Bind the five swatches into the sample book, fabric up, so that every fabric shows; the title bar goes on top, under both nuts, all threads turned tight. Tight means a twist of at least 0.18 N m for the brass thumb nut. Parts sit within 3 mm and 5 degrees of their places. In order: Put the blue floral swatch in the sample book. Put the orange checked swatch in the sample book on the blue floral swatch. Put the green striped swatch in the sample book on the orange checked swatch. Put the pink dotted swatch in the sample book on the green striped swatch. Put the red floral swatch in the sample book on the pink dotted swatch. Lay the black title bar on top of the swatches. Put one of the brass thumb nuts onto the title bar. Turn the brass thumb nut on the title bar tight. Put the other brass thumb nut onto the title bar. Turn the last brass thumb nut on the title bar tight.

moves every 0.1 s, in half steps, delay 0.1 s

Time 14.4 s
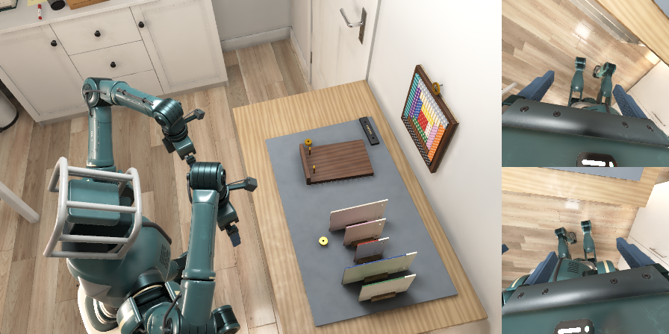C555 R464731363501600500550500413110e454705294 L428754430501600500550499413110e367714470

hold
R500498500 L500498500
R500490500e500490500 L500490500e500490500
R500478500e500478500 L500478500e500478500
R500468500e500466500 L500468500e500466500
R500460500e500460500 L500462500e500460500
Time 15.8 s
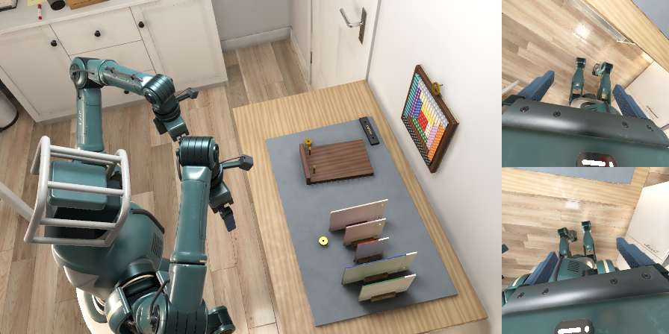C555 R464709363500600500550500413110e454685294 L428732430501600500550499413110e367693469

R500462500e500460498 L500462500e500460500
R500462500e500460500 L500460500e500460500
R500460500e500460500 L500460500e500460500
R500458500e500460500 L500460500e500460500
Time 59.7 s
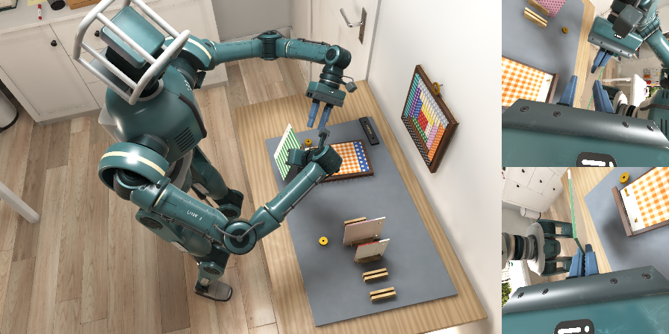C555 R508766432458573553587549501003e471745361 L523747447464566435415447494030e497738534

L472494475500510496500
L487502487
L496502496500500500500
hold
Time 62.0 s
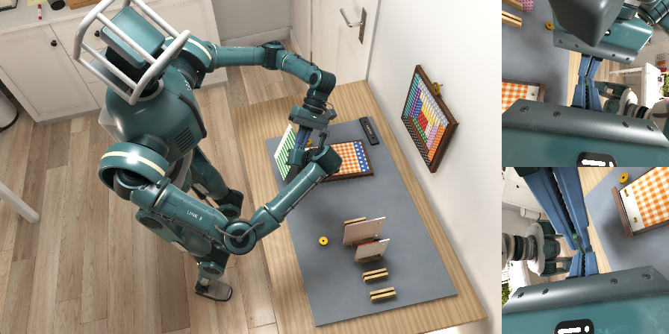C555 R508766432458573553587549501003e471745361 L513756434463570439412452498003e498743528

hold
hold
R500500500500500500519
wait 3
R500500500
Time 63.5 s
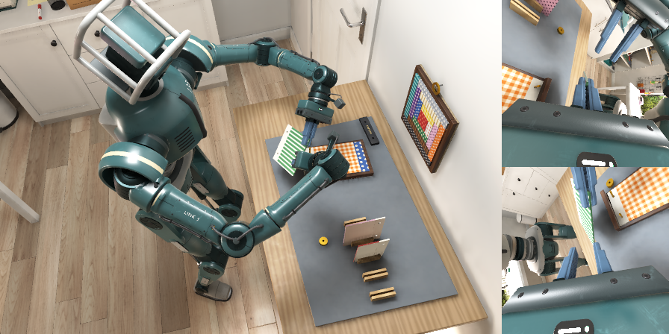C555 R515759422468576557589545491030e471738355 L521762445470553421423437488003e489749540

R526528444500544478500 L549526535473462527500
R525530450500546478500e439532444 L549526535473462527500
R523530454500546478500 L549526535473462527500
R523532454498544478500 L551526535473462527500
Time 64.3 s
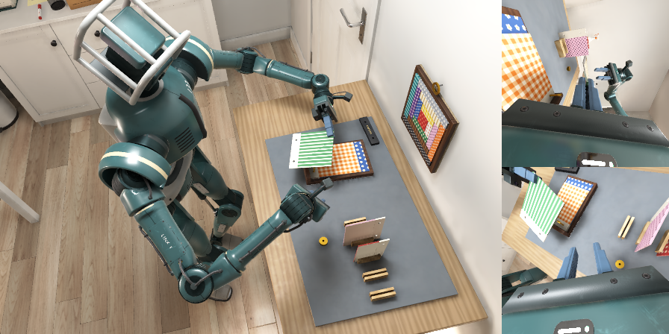C555 R527773398540575553569514429030e442749330 L545775462515507401468406489003e469766547

R523532454498544478500 L556548540475464526500
R523534450498544478500 L547548533482472520500e481536468
R525536448500544478500 L528540521489484511500
R528538447500544478500 L513524507495492506500
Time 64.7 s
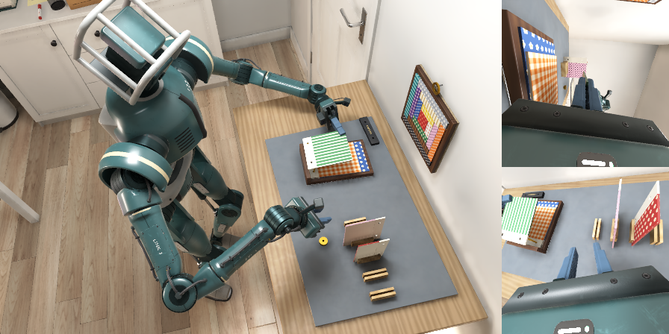C555 R532780387567566534542504409030e432753328 L555785469534496406484401498003e465773541

R529540449500542480500 L504510502
R528536459500534484500
R525530474499520492500 L500500500
R517518488498508496500
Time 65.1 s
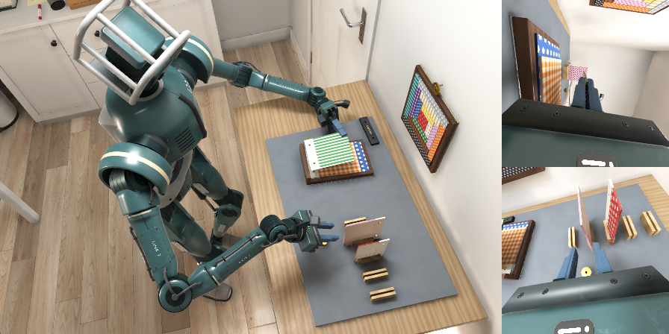C555 R537788378580558517521501402030e428760331 L555786470536496407485401498003e465774541

R509508495
hold
hold
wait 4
R510506503500500500494 L500502500498502500500
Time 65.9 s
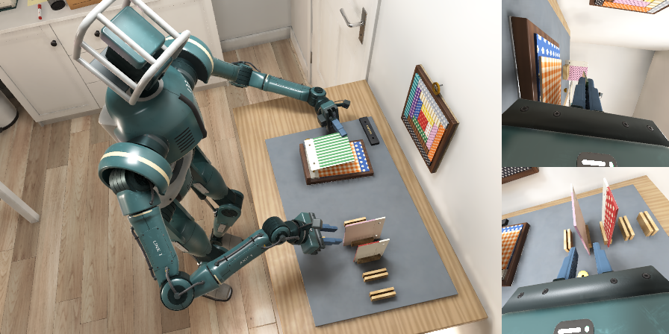C555 R539789377581557515519500402030e428762332 L555786469535496407485401498003e465774540

R522514504500500500484 L500506498498504498500e504508482
R533522507 L502510498
R539528508 L500510498
R535524508 L500510500
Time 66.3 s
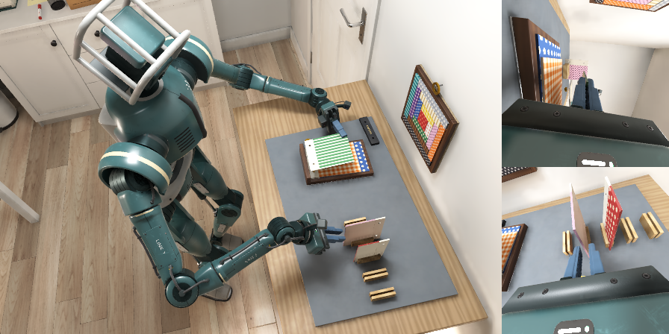C555 R544793378580557515519500402014e434764337 L556787469534495406484401499003e465775538

R526518505 L500514500
R512510503 L500514500
L500512500
L498508500
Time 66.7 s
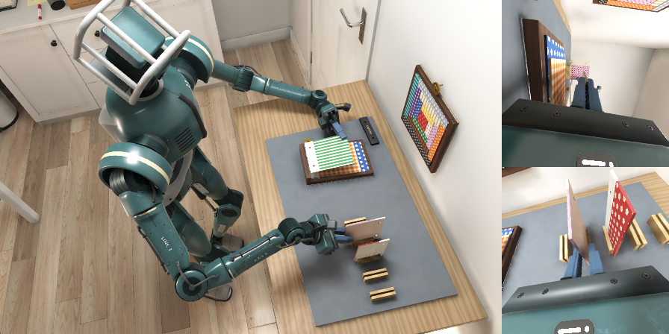C555 R549797380581557515519500402014e436765339 L556790469534495406484401499003e466776536

hold
R500500498
R500500498500500500486
hold
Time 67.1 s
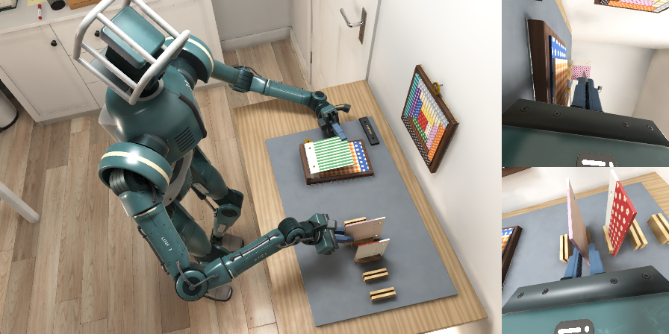C555 R549797380581557515519500402014e436765339 L556791469534495406484401499003e465776536

hold
hold
hold
hold
hold
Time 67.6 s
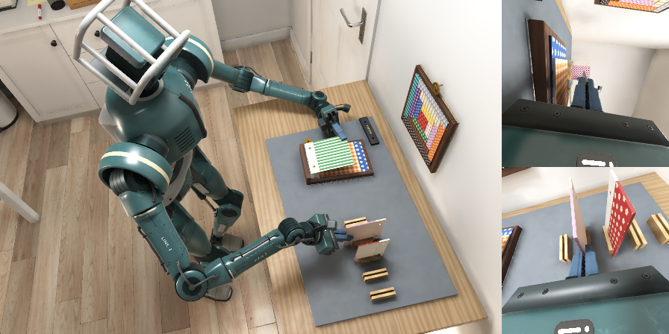C555 R549797379581557515519500402003e436765339 L556791469534495406484401499003e465776536

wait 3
R500484500 L500506500504500504527
R498464504500498500500 L500514498509500509500
R490442515499488506500 L502516498518500516500
R481432532501476512500 L504512498526498521500
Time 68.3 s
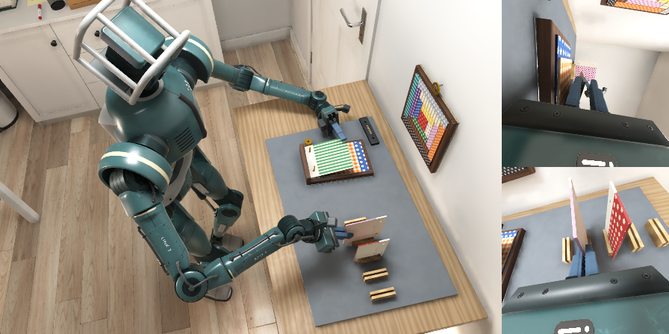C555 R548791379580558516520499402003e437764338 L556793469534501406489401494021e465775537

R468438559504460517500 L504510500530498523500
R457460562502454522500 L502510500530500523500
R453472562502452524500 L508510503526500521500
R456476560502450524500 L517508508520498516500
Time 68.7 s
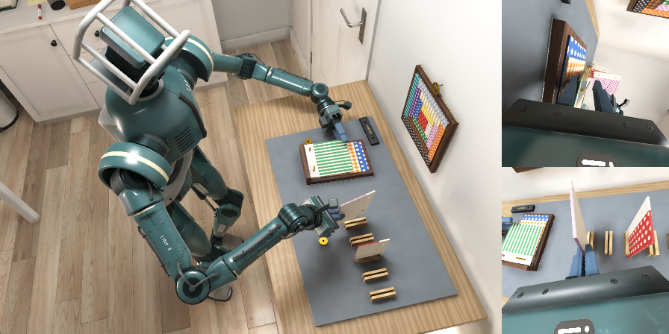C555 R540779393560569540550507414003e443752333 L557796469533530410508405471030e471765546

R456480560502450524500 L531500515511498509500
R456482558500450524500 L540490522504500502500
R456482554500450524500 L522456518502510496500e526474503
R456482552502450524500 L497422508505520488500e518460522
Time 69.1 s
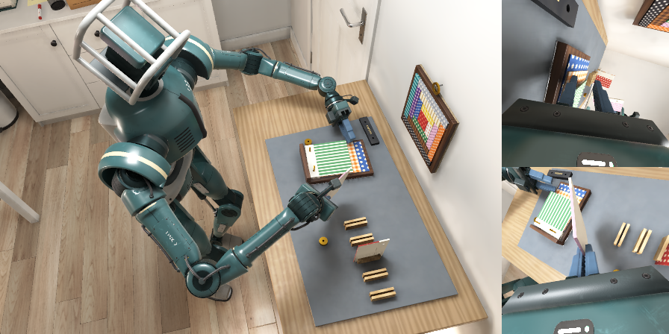C555 R530775406527577558577519439003e452748337 L563792473530536412510407465030e477760546

R455480552502450524500 L471414489508532481500
R455480552502452522500 L453422471509542475500
R455482552500452522500 L449434465509544473500
R452482555500452524500 L449440467509546473500
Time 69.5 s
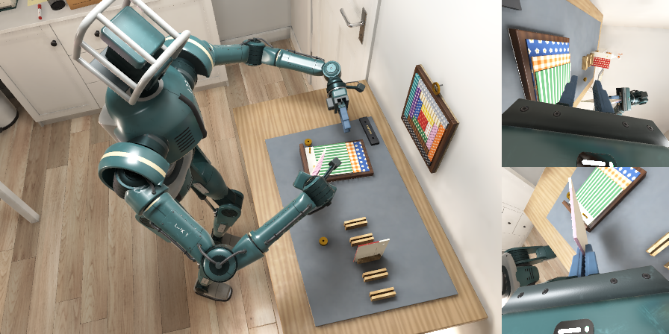C555 R520770417489578562589534472003e462745346 L554775468511539409483410460030e480754548

R450482559500454524500 L449446469509546473500
R450482559500458520500 L451450469511546473500
R459486548501472514500 L451452469511546473500
R472494533501486508500 L451452469509544473500
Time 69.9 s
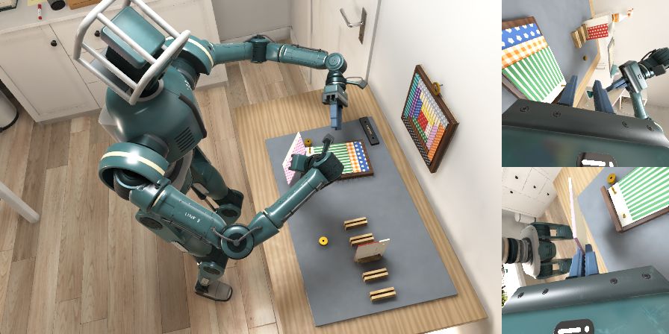C555 R509767430460574554588548499003e471743358 L543764461488547413451421464030e485749545

R488498515 L451452467509544473500
R498500504 L451452467511546473500e533470475
R500500500 L447452464511546473500e535466471
L446454462511544475500
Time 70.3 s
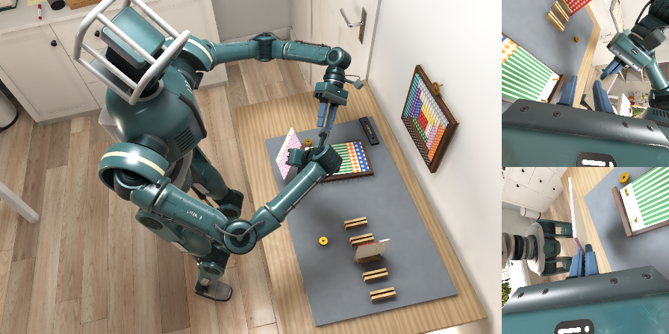C555 R508766432458574553587549501003e471743360 L532753454471558424425436480030e492743540

L440454458511542475500
L440458456508538477500
L454476463505524486500
L471494473503512494500
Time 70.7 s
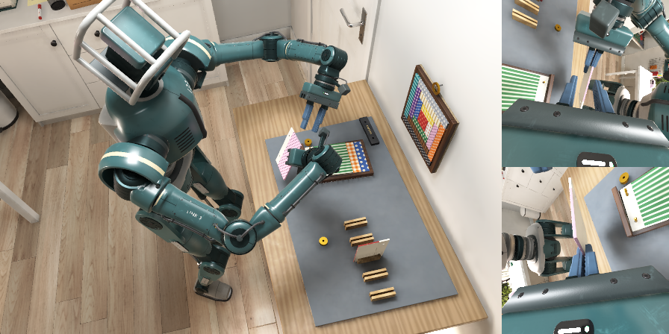C555 R508766432458574553587549501003e471743359 L519745445462569438413450497030e498738532

L487500487
hold
hold
L500500500
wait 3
L495512493500498500494
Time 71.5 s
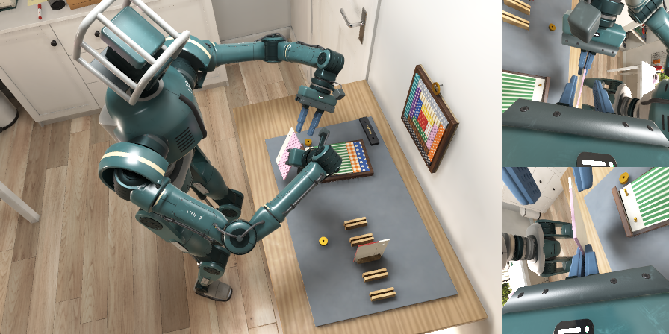C555 R508766432458574553587549501003e471743359 L518745443462569439413451499030e498739531

L490524483500498498484
L483536474500498498500
L479542468
L481536470
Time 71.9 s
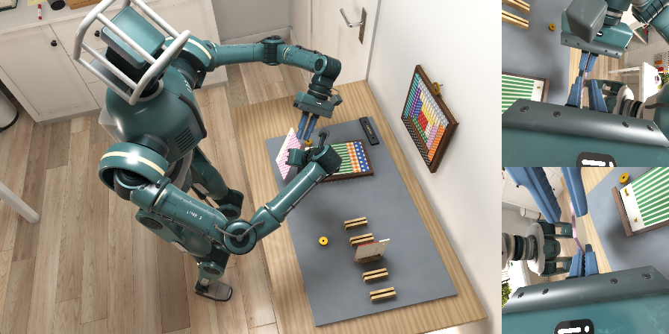C555 R508766432458574553587549501003e471743359 L515751439463569438413452498014e498743530

L486526478
L493514489
hold
hold
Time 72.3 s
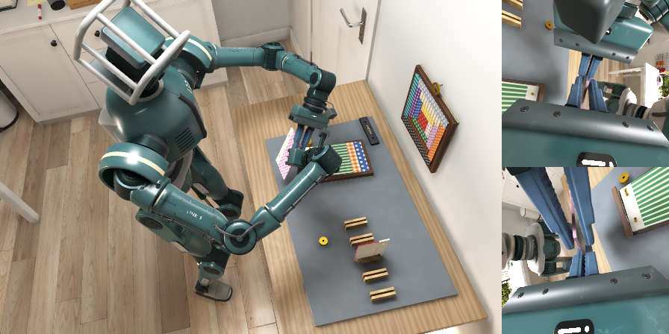C555 R508766432458574553587549501003e471743359 L513756435463569438412452498014e497745528

L500500500502500500486
hold
hold
hold
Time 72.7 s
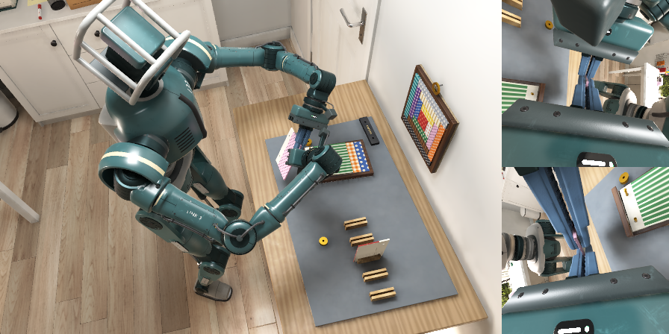C555 R508766432458573553587549501003e471743359 L513756434463570439413452498003e497744528

hold
hold
R500500500500500500519
hold
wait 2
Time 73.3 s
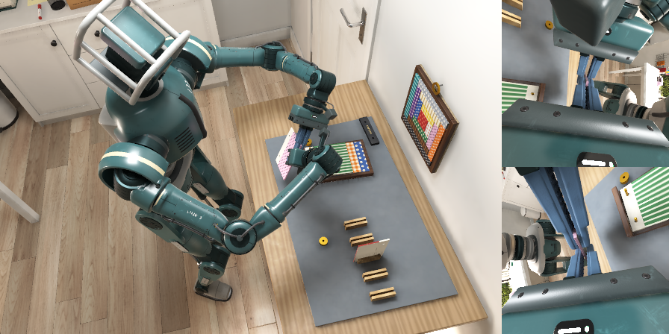C555 R508766432458573553587549501013e471743360 L513756434463570439413452498003e497744528

hold
hold
R502494496500500500508 L501502506498496502500
R509484489 L504508519493492505500
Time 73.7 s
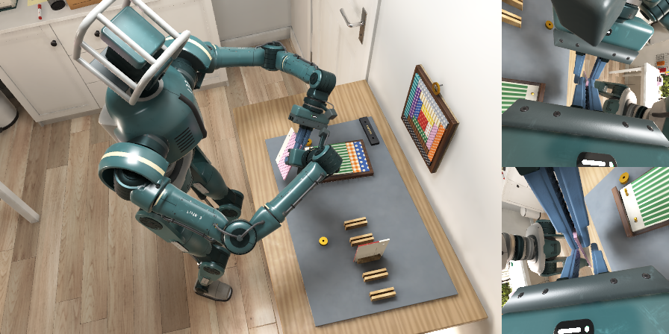C555 R508766432458573553587549501026e471743359 L513756435464569438413451497003e497745529

R521472476500502498500 L511518531489484511500
R532458459498506496500e502466482 L526528541482474518500
R538468442499518492500e490470461 L536532544475466524500
R539498430500534484500e466494436 L540532542473462525500
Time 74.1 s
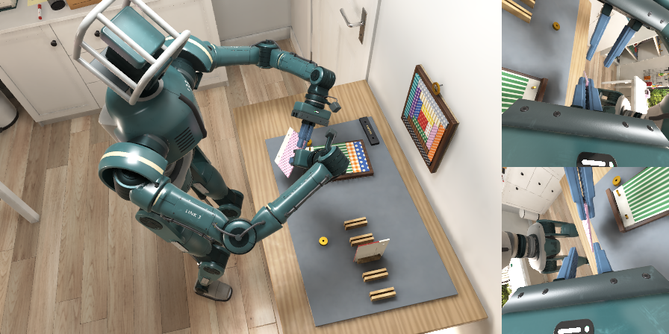C555 R514759423464575556589546495030e471737355 L518762443468555423421439489003e488751540

R536520425500542480500e447516426 L540530538473462527500
R533528429500544478500 L541526534473462527500
R531530435498546478500 L543526535475462528500e455522530
R530530441498546478500 L543528535475462528500
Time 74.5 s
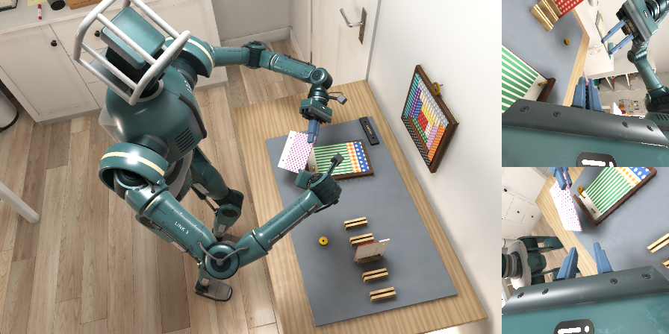C555 R522764407497579562588531464030e459741340 L527768451484533407440422483003e477757548

R530530443500546478500 L543530533473462527500
R528530443500546478500 L545530535473462525500
R528530443500544478500 L545532535473462525500
R528530443498544478500 L546536537473462527500
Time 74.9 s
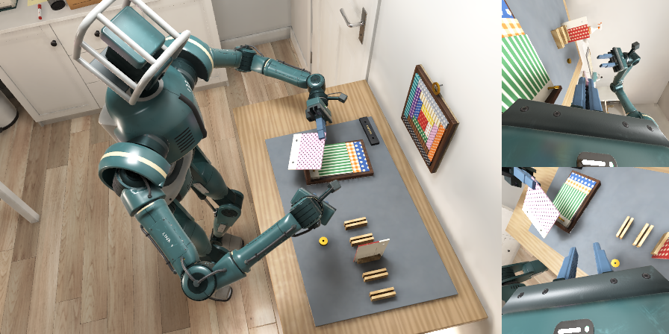C555 R528771394532576556574517435030e445745330 L537774459508511401462408487003e467765550

R530530441498546478500 L548542537475462528500
R530530439500546478500 L550548539477464526500
R531534437500546478500 L541548532480472520500e471542467
R531536433500546478500 L524540521489484511500e481532470
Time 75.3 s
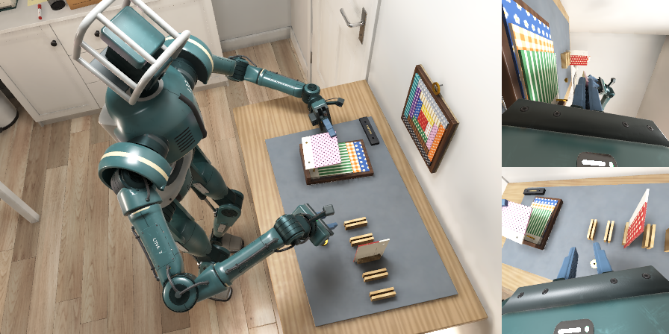C555 R534777382558570542552507415030e436748326 L546783467530498405481402496003e461771547

R535538431500544478500 L511526509495492506500
R537542431498540480500 L504510502
R536540445497532486500
R527530469499518492500
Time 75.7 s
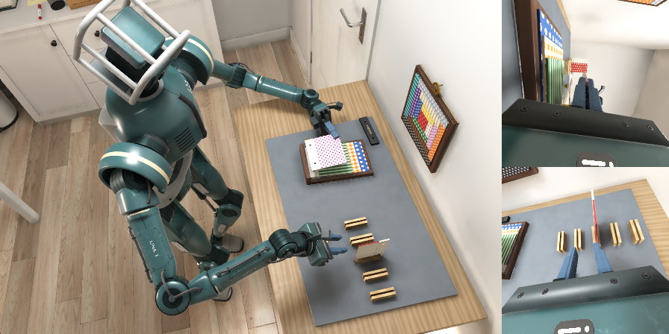C555 R543787366579559518522500402030e429755328 L549787469536496407485401499003e459776542

R518518486
R509506495
hold
hold
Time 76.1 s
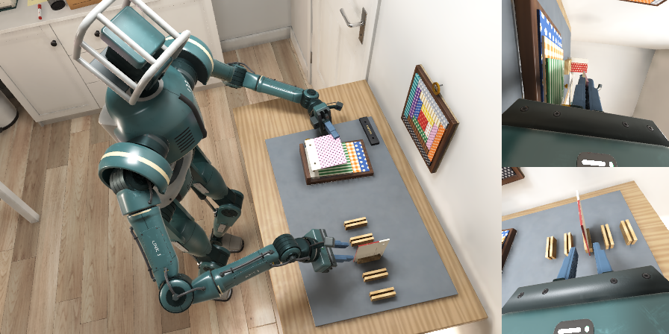C555 R545789364580558515519500402030e430757329 L549787469535496407485401498003e459776542

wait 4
R510508503500502500494 L498502500500500498500
R522516504500502500484 L494504499500502496500
R533524507 L496508500500502496500
R540528506 L500510500
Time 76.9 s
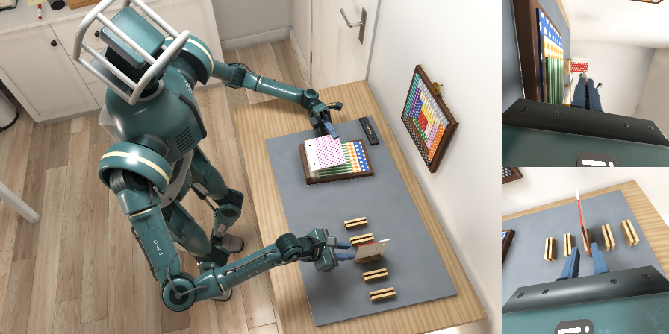C555 R548792364580558515518500402015e434759332 L548788469534496406483401498003e459776542

R536526506 L500510500
R526516505 L498510498
R512508503 L498514498
L500514500
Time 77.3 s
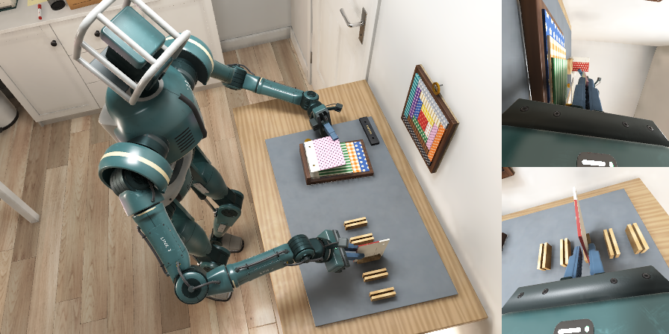C555 R555796366580558515518500402014e439760336 L548790469534495406482402498003e459777541

L498510500
hold
hold
R500500500500500498486
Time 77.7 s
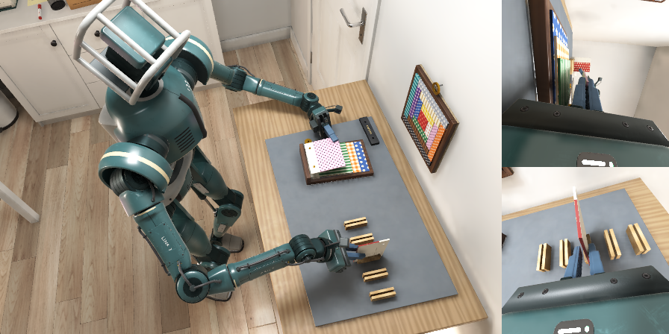C555 R555797366580558515518500402014e439760336 L548792469535495406482402498003e459777540

hold
hold
hold
hold
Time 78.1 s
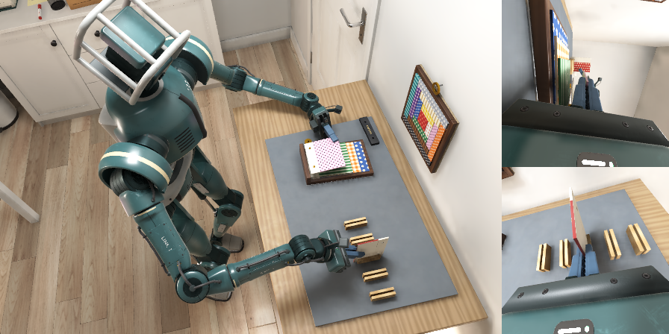C555 R555797366581557515518500402003e439760336 L548792469535495406482402498003e459777540

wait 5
R500486500 L498504500508500505527
R498470502500500502500 L500508498515500512500
R491448511500494504500 L502508498520500516500
R483434526501484508500 L502508498526498521500
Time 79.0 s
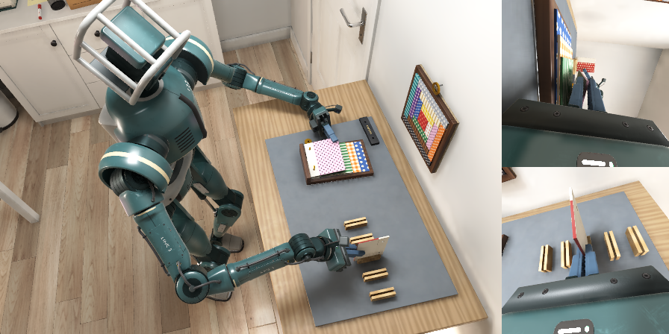C555 R555794366580558515518500402003e439759335 L548793468535502406487401493014e459776542

R468440559503468514500 L502506498528498523500
R454456572502460520500 L502506500528498523500
R452470574502456522500 L510506505524498521500
R452478572502454522500 L517504510518500516500
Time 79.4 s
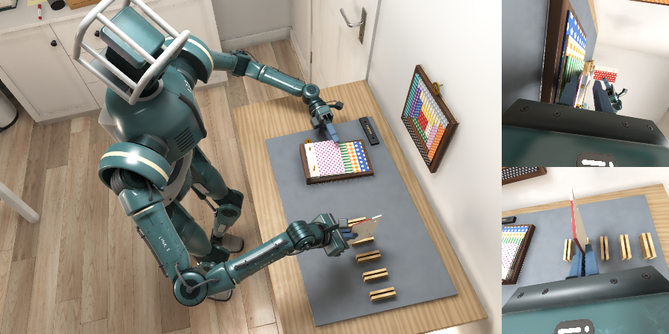C555 R547780378567566533541504409003e442750331 L549795468534529411505405471030e466763552

R453482570502452522500 L530498521511500509500e530472501
R453482568500452522500 L537486528504502502500e524482496
R453482564500454522500 L520454520503510494500e520478504
R455484562502454522500 L495424506505522486500e515468514
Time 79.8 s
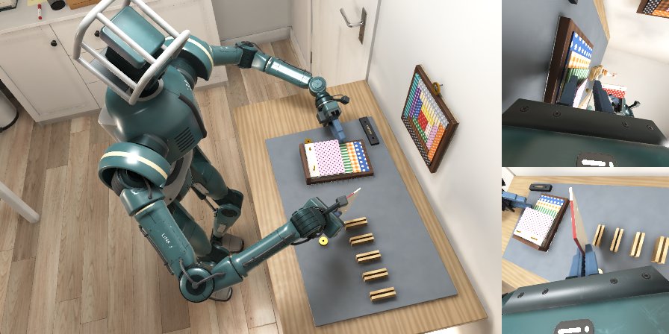C555 R537776394539575553569514429003e449746334 L555792473531537413510407464030e472758552

R454484560502454522500 L475416487508532481500e517468512
R454484560500456522500 L463426470508540477500e520476502
R454484560500456522500 L459438466509546473500e525480492
R452484559502454522500 L459444468509546473500
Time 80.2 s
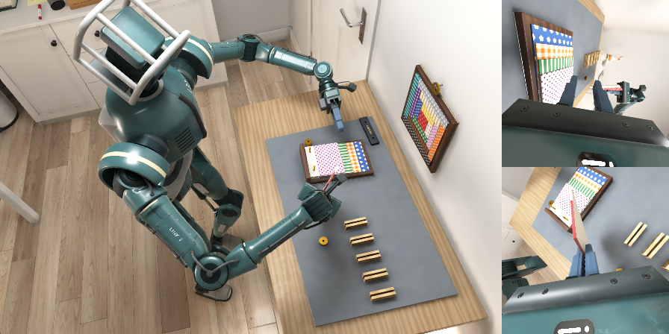C555 R528773406510579561584526453003e456745339 L550777470517539409489409459030e475753554

R449484563502456522500 L459448468509544475500
R449482565500456522500 L459450468509544475500
R447482567500458520500 L461452468511546475500
R449484567500464516500 L461454470511546475500
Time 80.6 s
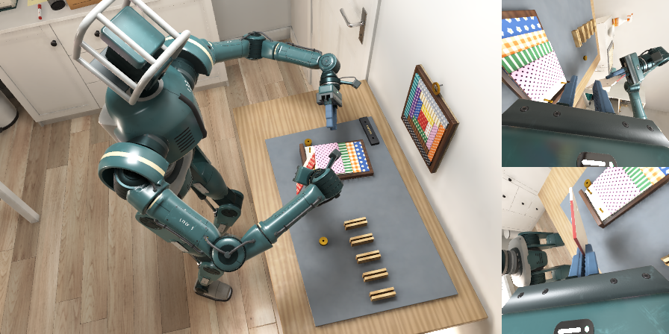C555 R515768422471576558589543488003e469742354 L540764462491546412454420463030e483748549

R463490550501478510500 L459454470509544475500
R479494532501492506500 L457454467509544473500
R490498515500498502500e504496504 L456454463511544473500
R498500504 L456456461511544475500
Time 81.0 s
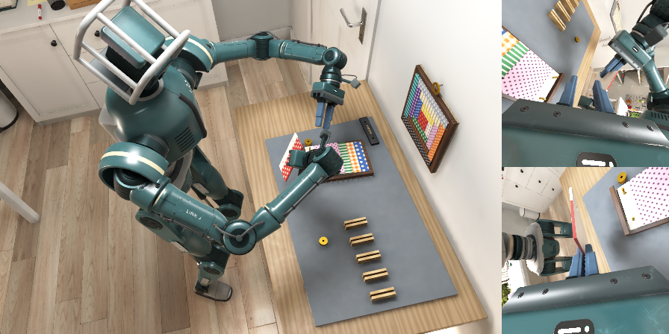C555 R508766432458573553587549501003e471742359 L531754455473557422428434477030e491744541

L452456457508544477500
L450460455508538479500
L460476462506524484500
L475492473503512492500
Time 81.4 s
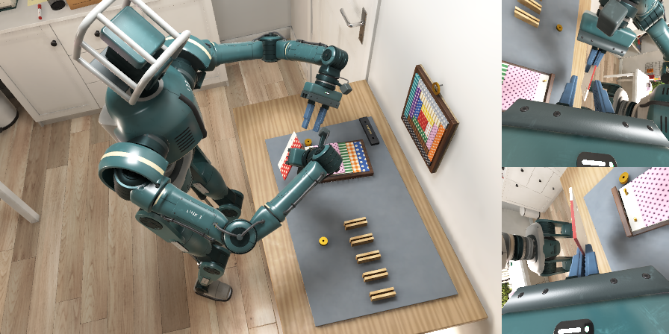C555 R508766432458574553587549501003e472741359 L520745445463568437414449497030e498739532

L487500487
R500500500
hold
hold
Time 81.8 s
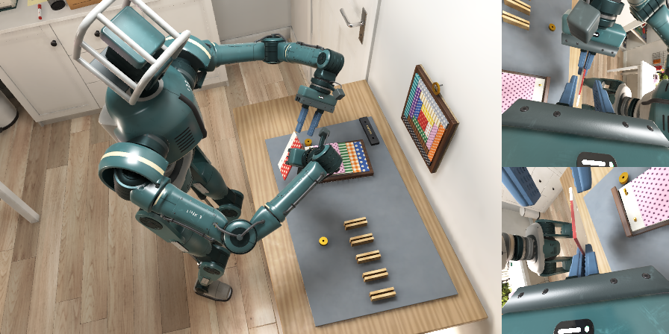C555 R508766432458574553587549500003e472741359 L518745443462569439413451499030e498739531

hold
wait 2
L495512493500500500494
L489526485500498498484e496508504
L483538474e496512500
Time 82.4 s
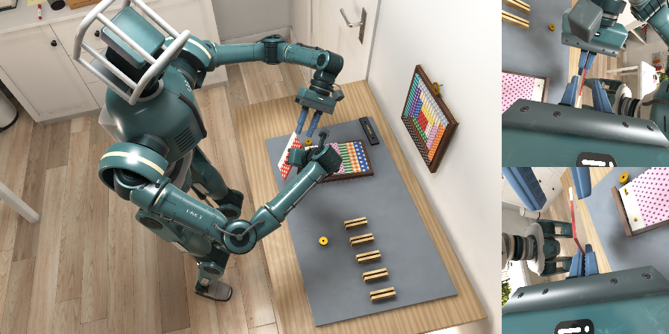C555 R508766432458574553587549500003e471741359 L517748441462569438413451499018e498740531

L479544470500500498500
L481538472500500498500
L486526478
L493512489
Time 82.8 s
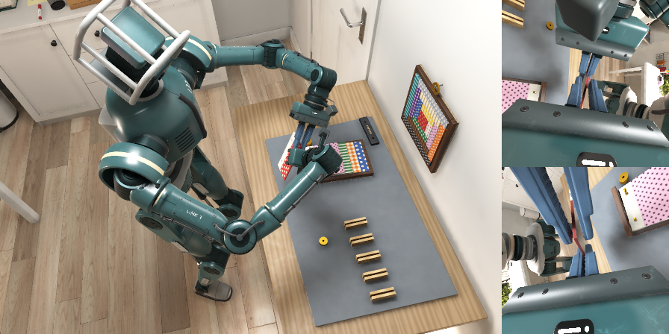C555 R508766432458574553587549500003e471741359 L513756435463570438412452498014e497744529

L498504498
hold
L500500500500500500486
hold
hold
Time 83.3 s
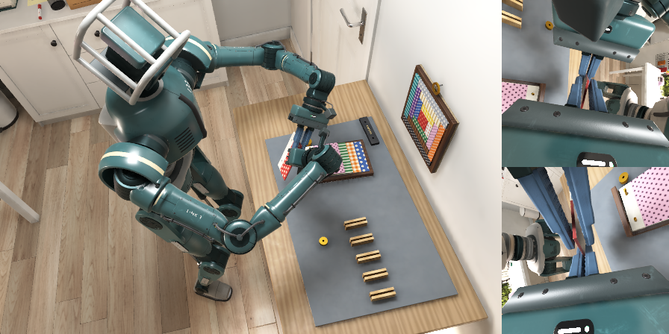C555 R508766432458574553587549500003e472741359 L512756435464570438412452498007e497744529

hold
hold
hold
R500500500500500500519
hold
